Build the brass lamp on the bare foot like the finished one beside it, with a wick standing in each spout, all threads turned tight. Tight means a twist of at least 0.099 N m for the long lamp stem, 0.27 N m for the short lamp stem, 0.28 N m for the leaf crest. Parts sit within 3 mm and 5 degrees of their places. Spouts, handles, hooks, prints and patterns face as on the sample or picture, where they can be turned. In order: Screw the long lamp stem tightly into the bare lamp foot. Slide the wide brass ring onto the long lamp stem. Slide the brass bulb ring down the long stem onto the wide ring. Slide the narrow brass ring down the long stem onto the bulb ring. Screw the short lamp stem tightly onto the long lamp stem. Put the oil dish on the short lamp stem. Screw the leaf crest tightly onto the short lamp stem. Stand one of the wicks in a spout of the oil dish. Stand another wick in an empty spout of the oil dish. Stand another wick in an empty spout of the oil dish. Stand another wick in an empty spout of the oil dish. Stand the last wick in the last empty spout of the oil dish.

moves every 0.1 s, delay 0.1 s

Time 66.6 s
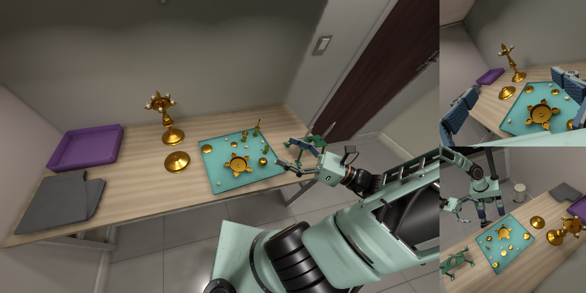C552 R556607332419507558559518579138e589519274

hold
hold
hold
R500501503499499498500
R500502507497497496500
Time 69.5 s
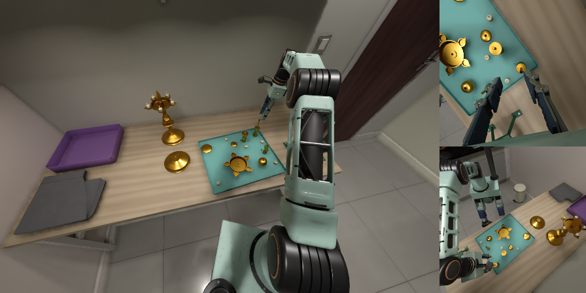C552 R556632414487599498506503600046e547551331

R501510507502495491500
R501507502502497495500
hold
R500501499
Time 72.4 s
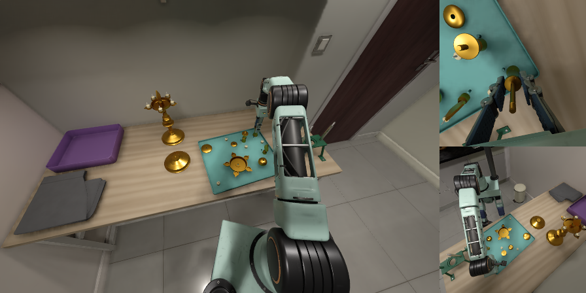C552 R554662416500600500500500600030e542560335

R500489500
R500478501
R497469500501499500500
R486462499500496500500
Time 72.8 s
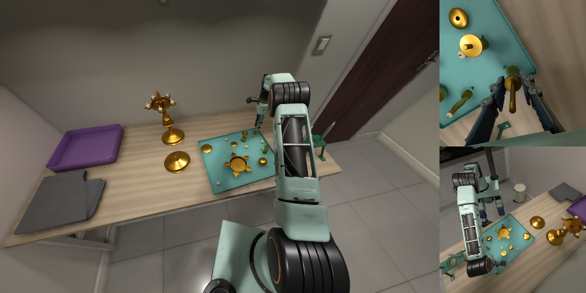C552 R554654416499600501500499600030e541556333

R473460499500491500500
R461466499500486500500
R454473498499484500500
R449478498499482500500
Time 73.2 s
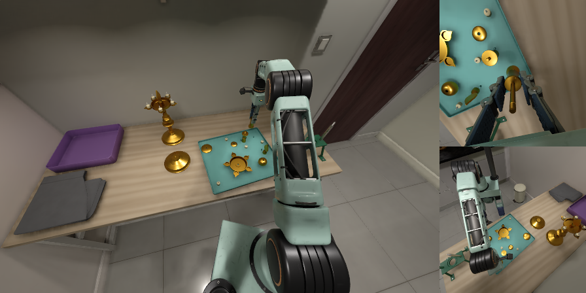C552 R538640415499600500482500598030e534548330

R447482499500481500500
R449485498500481500500
R448487497500481501500
R447489495500482501500
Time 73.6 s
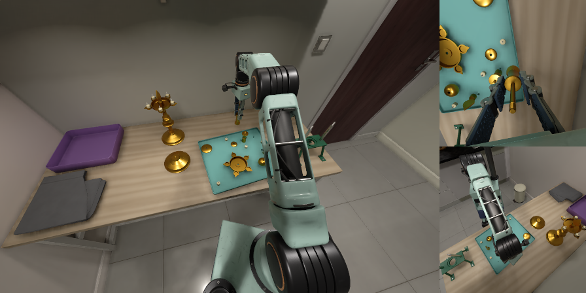C552 R515633414499600500454500589030e525546328

R448490491500482500500
R447492487500481500500
R449495484500481501500
R450498480499482501500
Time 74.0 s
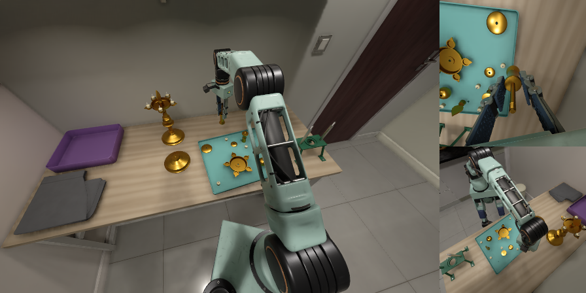C552 R493630408499600500431499573030e516544325

R452499477499482501500
R451501473500481500500
R454502471500481500500
R456505467499481501500
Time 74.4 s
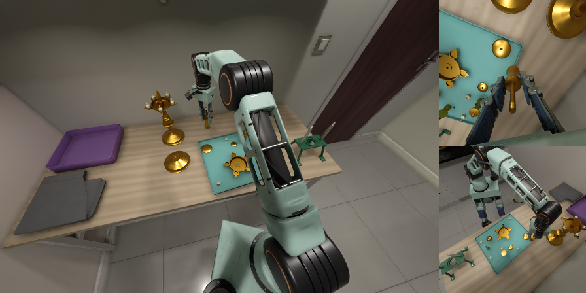C552 R472631397499600499414500550030e508540320

R460507467500482501500
R460509464500481500500
R460508464500482500500
R461509463499482500500
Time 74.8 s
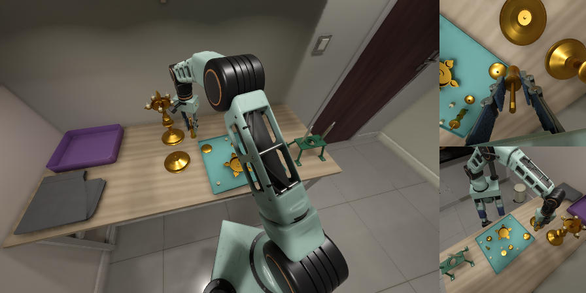C552 R455635382500600500403500525030e501536313

R462509464499481501500
R464510466499481501500
R468510470500482500500
R475512476500484500500
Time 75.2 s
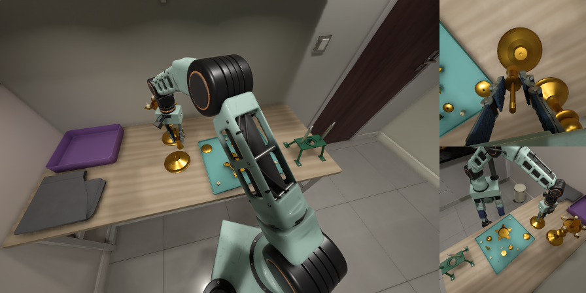C552 R439640367500600499400499497030e495535309

R482513482500486500500
R491512490499490501500
R497508497499494501500
R500503500500497500500
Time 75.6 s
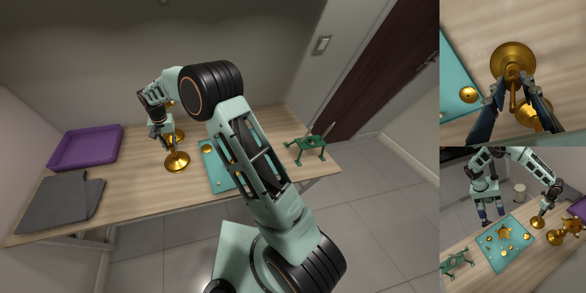C552 R434645362499600498402499481030e493537309

R500501500
hold
hold
hold
R501501501501500500500
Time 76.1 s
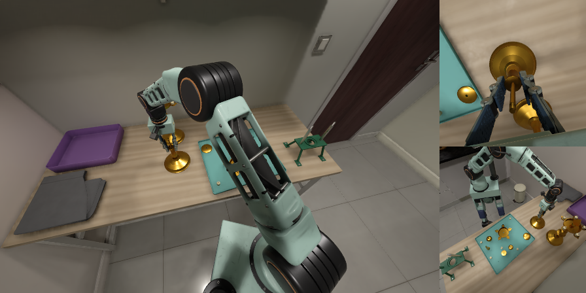C552 R434645362500600499402499480030e493537309

R501503501
R500504501501500500500
R500505500
R500505499
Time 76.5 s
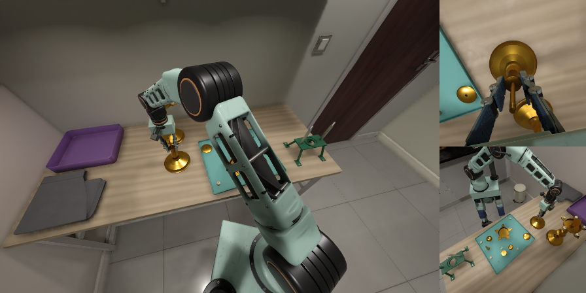C552 R435647362500600500402500480030e492538309

R500505499
R500504500
R500504500
R500504500
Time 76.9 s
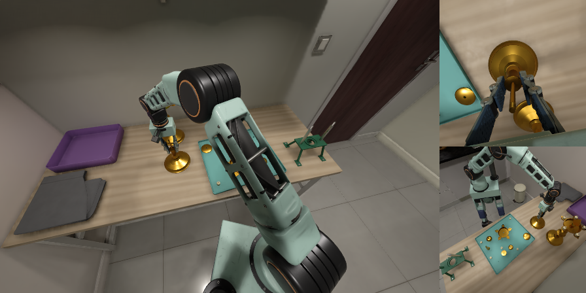C552 R435650362500600500402500480030e492538309

hold
R500499500
hold
hold
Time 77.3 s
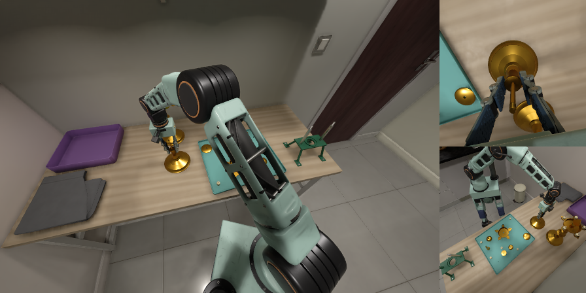C552 R435650362500600500402500480030e492538309

hold
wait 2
R501500500500512500500
R501500500500525500500
R501500500500536500500
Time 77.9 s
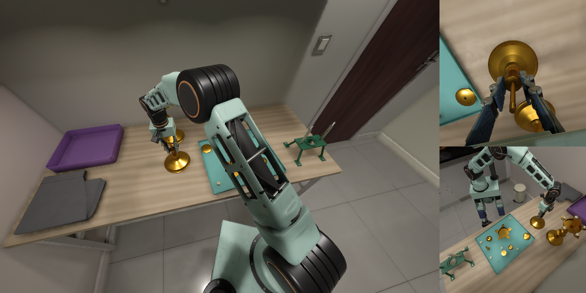C552 R434650362500600500400500493030e490538309

R501500500501543500500
R501501500501547500500
R502501500501548500500
R502501500501548500500
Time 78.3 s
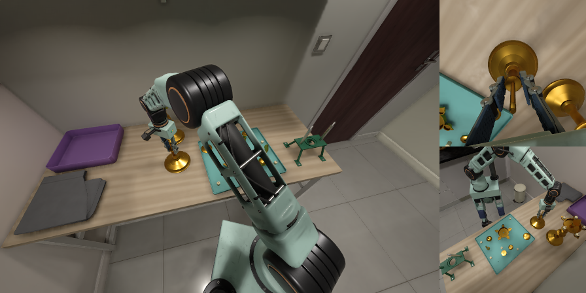C552 R434650362500600500416500554030e486538305

R502501500501548500500
R502501500501547500500
R501501499501549499500
R501500499501548499500
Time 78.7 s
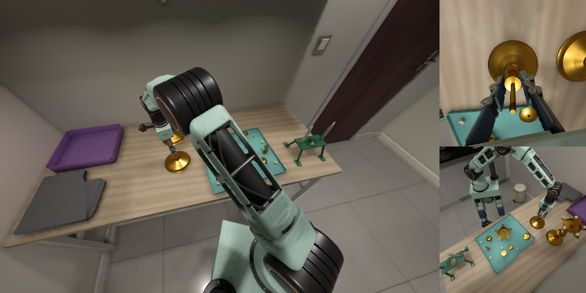C552 R434650362500600500472500596030e482539301

R501500499501546499500
R501500499501539500500
R501500499501531499500
R501500499501520499500
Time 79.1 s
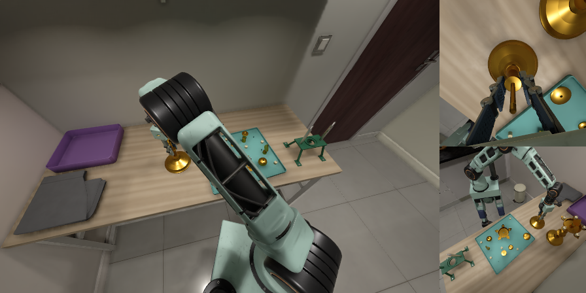C552 R435650362500600499534501594030e478540298

R500500499501510499510
R500500500501504499509
hold
R500500500
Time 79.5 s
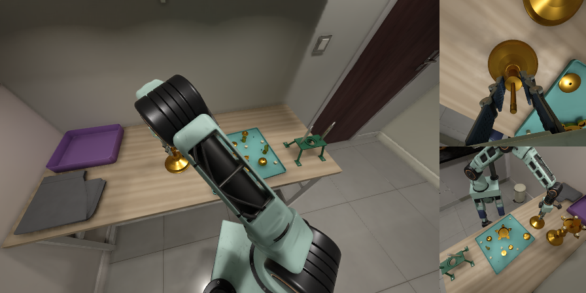C552 R435650362501600499547500588039e478540298

R500500500501497500500
R500500500500486500500
R500500500500473500500
R500500500500460500500
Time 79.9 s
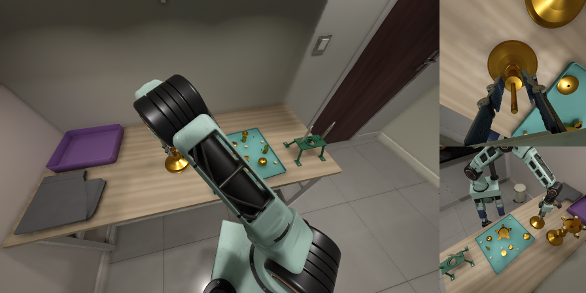C552 R435650362501600500534500594039e479539298

R500500500499451500500
R500500500499448500500
R500500500499447500500
R500500500499447500500
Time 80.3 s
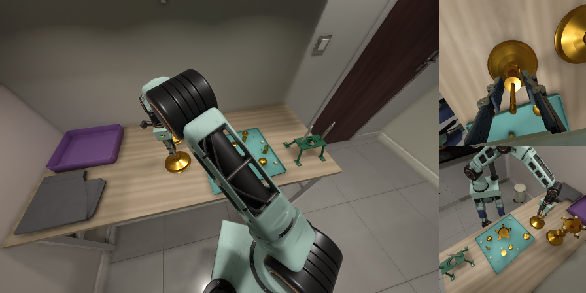C552 R435650362501600500463500593039e483538302

R500500500500446500500
R500500500500445501500
R500500500499446500500
R499500501499446500500
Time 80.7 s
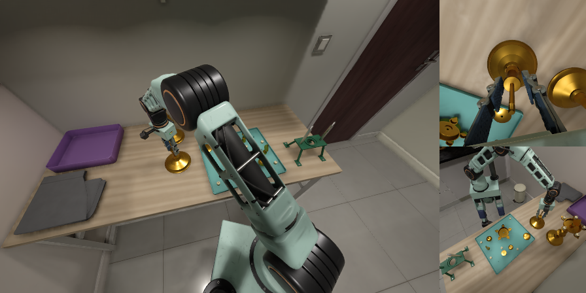C552 R435650362500600501407500537039e488538306

R499500500499446500500
R500500499499445500500
R500500500499446500500
R500500500500446500500
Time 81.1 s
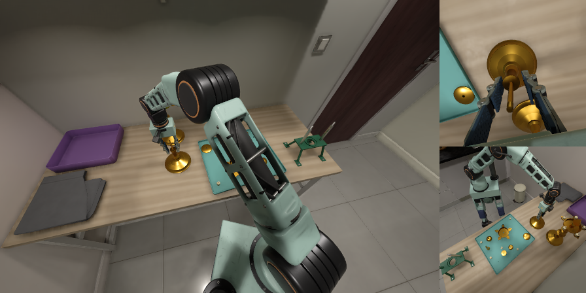C552 R435650362500600500409500458039e493539311

R500500500500446500500
R500500500499446500500
R500500500499446500500
R500500500499446500500
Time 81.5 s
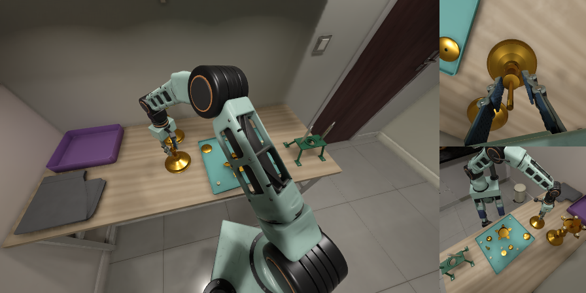C552 R435650362500600500468500405039e498541315

R499500500500446500500
R500501500500445500500
R500500500499446500500e513509512
R500500500499446500500
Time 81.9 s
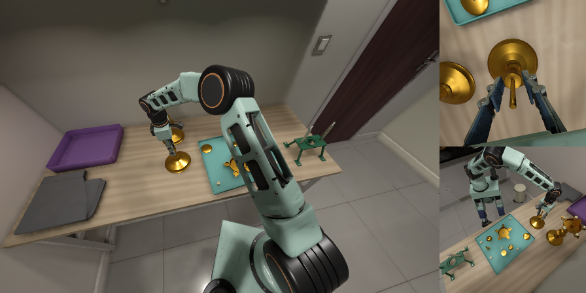C552 R435650362500600499546499411039e502544320

R500500501500445500500
R499500500500446500500
R500500499500447500500
R500500500500456500500
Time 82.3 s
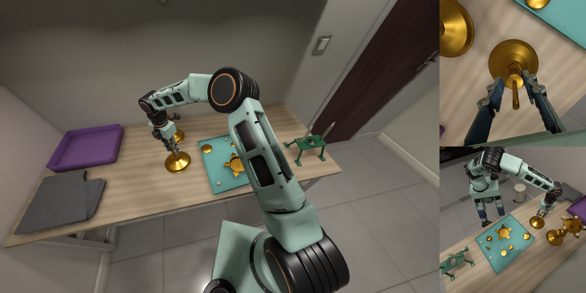C552 R435650362501600499596499473039e506547324

R500500500499465500500
R500500500499478500500
R500500501500489500500
R500500500500496500500
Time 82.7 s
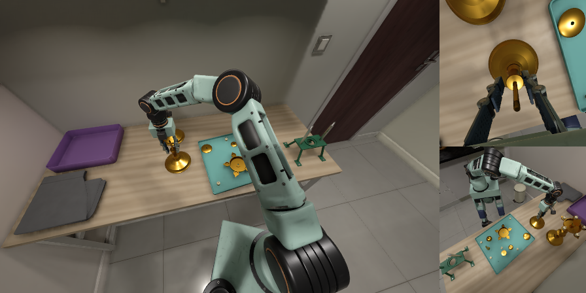C552 R435650362501600499598499517039e507549325

hold
hold
R500500500500500500461
hold
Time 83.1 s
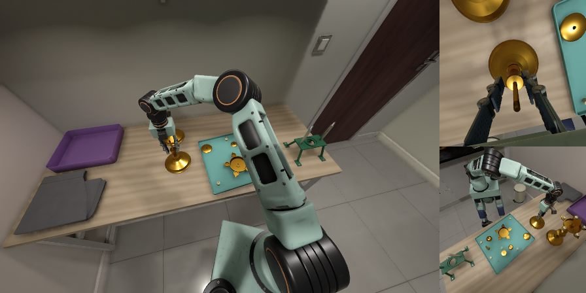C552 R435650362501600499598499519039e507549325

hold
hold
hold
hold
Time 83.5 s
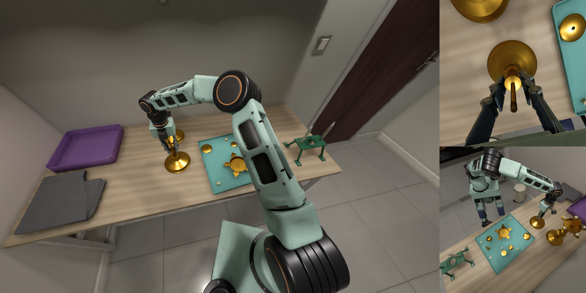C552 R435650362501600499598499520030e507549325

hold
hold
R498500500501514501500
R498500499501529500500
R498500499501541500500
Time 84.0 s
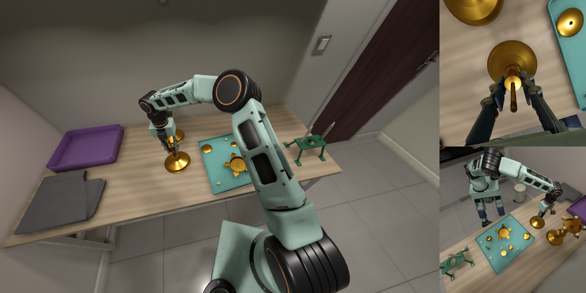C552 R435650362501600499600499499030e506548324

R499501500501550500500
R499501500501555500500
R499501500501556500500
R499501500501556499500
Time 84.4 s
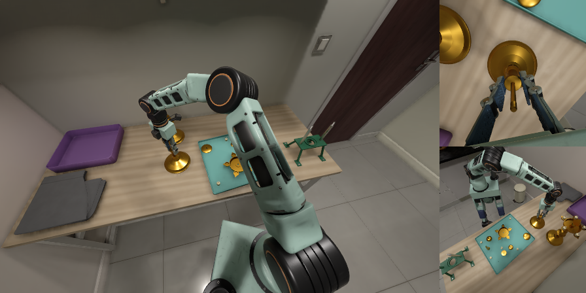C552 R435650362501600499570499429030e502545321

R499501500501555499500
R499501500501555499500
R499501500502554499500e491496492
R499501500502555499500
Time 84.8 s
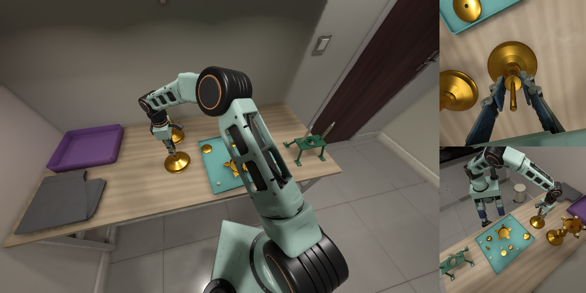C552 R435650362502600498496499400030e498542317

R500501500502555499500
R500501501502555499500
R500501501502555499500
R500501501502554498500
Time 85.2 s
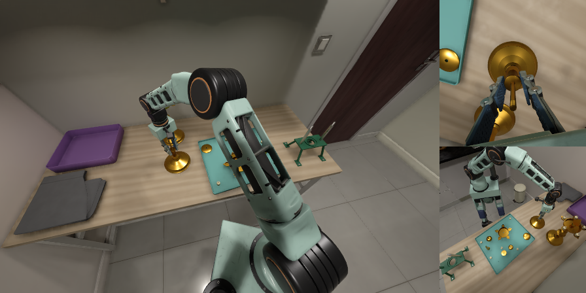C552 R435650362500600497424498435030e494541314

R500501501502555497500
R500501501502554497500
R501501501502555497500
R501501501502555497500
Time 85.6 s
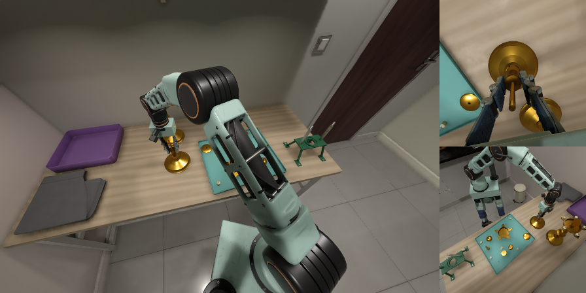C552 R434650362500600498401500511030e490539309

R501501501501556497500
R501501501501556497500
R501501500500555498500
R501501500500556498500
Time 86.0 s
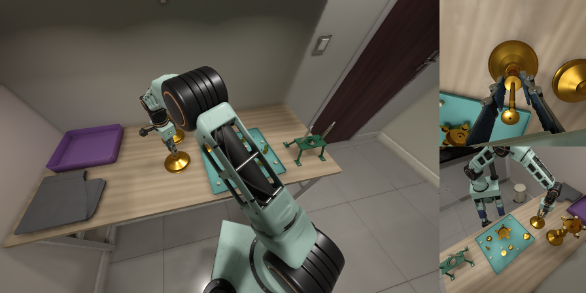C552 R434650362500600499442501582030e485539304

R502501500500553498500
R502501500500545498500
R502501500500535499500
R501501500500522499500
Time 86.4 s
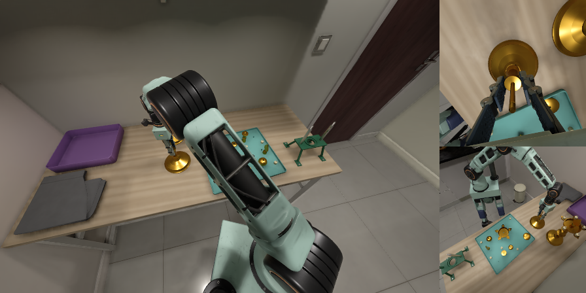C552 R434650362500600499505501600030e481539301

R501501500500512499510
R501501500500505499509
hold
hold
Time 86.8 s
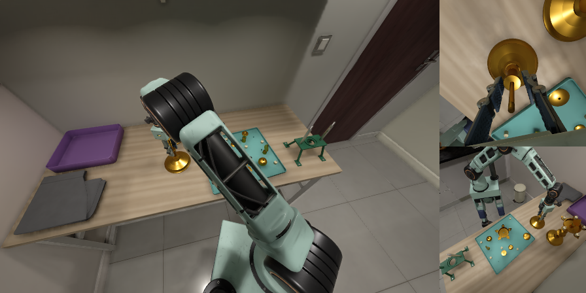C552 R435650362501600498517501599039e480540300

R500500499500497500500
R500500500500486500500
R500499500500473501500
R499499500499459501500
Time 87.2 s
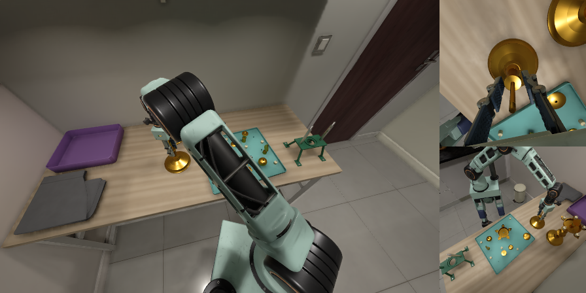C552 R435650362501600499496501600039e481539301

R500500500499450500500
R500501500499445500500
R500500500499444501500
R500500500499444501500
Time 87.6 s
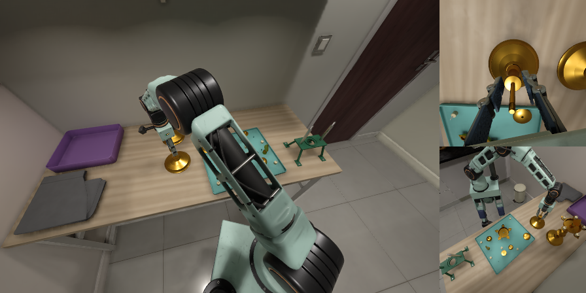C552 R435650362501600499427502568039e485539305

R500500500499445500500
R500500500499446500500
R500500500498445501500
R500500500498446501500
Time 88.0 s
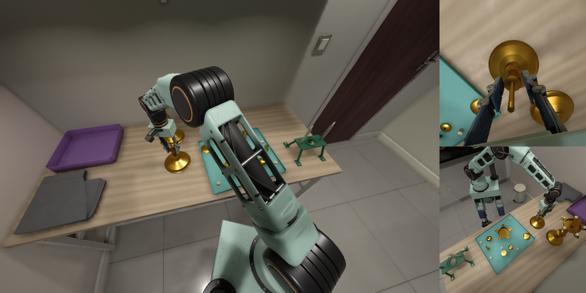C552 R435650362502600499400501492039e490540309

R499500500499446500500
R499500500500446500500
R500500500499445501500
R501500500499444501500
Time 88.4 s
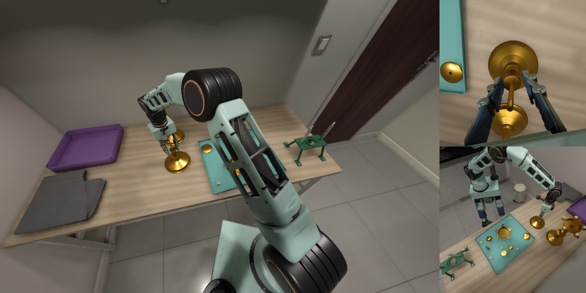C552 R435650362502600499438500421039e494541313

R500500500499446500500
R499500500499445500500
R499500500499445500500
R500500500499445501500e513507512
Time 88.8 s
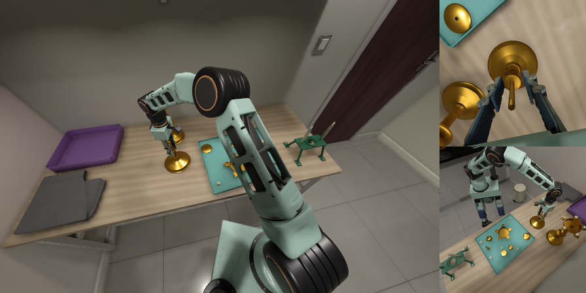C552 R435650362502600500515499401039e499543317

R500500500499445501500
R500500501499445500500
R499500500499446500500
R500500500499444501500
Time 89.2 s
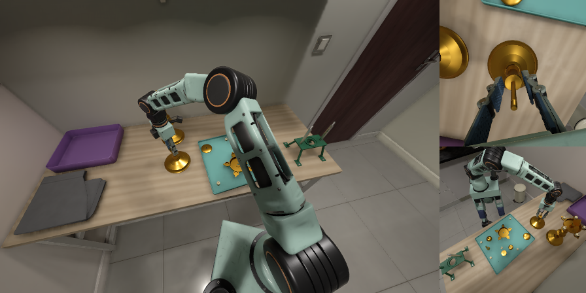C552 R435650362502600500583498444039e503546322

R501500500499446501500
R500500500500454501500
R499501500500465500500
R500500500500478500500
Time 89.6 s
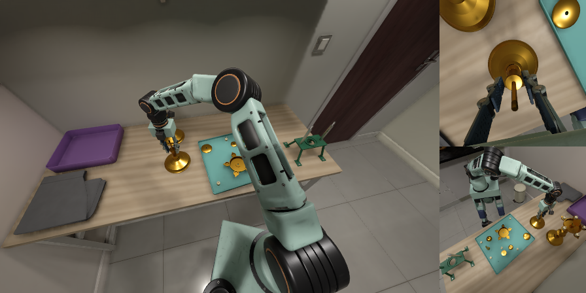C552 R435650362501600500600499509039e507548325

R500500500499488500500
R500500500
R500500500500499500500
hold
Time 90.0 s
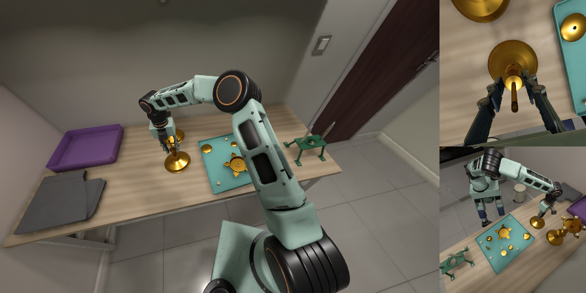C552 R435650362501600499598499520039e507549325

R500500500500500500461
hold
hold
hold
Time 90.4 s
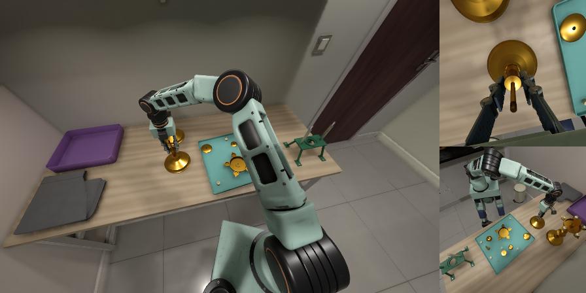C552 R435650362501600499598499520030e507549325

hold
hold
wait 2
R499500500500514500500
R499500500501529500500
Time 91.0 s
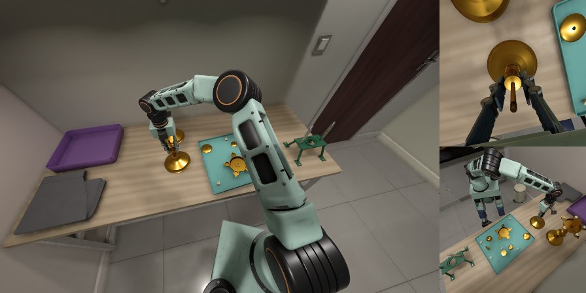C552 R435650362501600499598499518030e507549325

R499500500501542500500
R499500500501550500500
R499500500501555500500
R499500500501555499500e491494493
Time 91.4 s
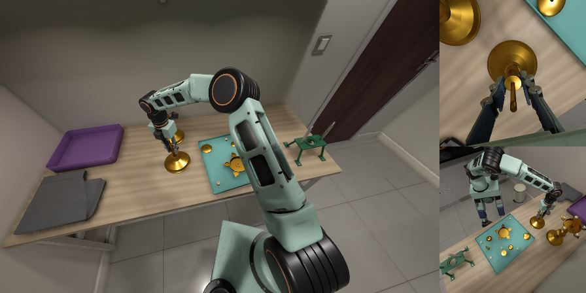C552 R435650362501600499589499454030e503545321

R499500500501555499500
R499500500501555499500
R499501500501556499500
R500501500501555499500
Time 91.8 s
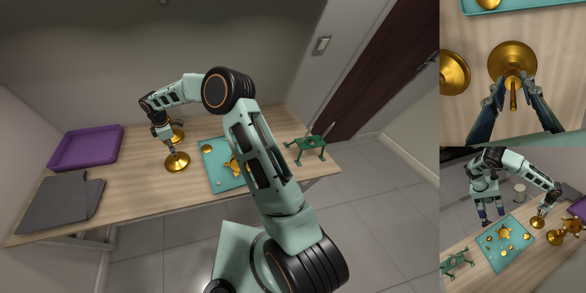C552 R435650362501600499526499403030e499543318

R500501500501554499500
R500501500502555499500
R500501500502554499500
R500501500502556499500
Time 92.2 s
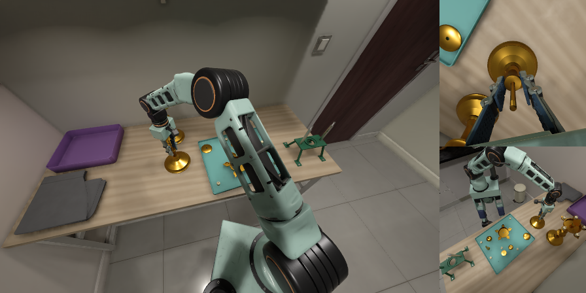C552 R435650362501600498447498415030e495541314

R500501500502555498500
R500501500502554498500
R500501500502555497500
R501501500501556497500
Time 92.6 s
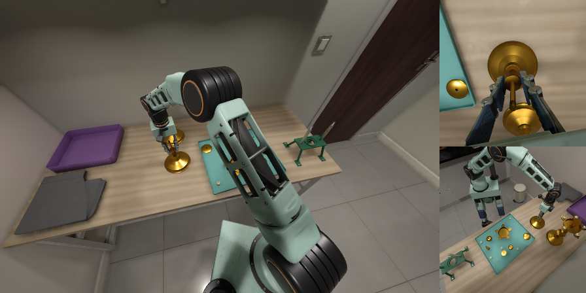C552 R434650362499600498402499482030e491539310

R501501500501555497500
R501501500501554498500
R501501500500555498500
R501501500500555498500
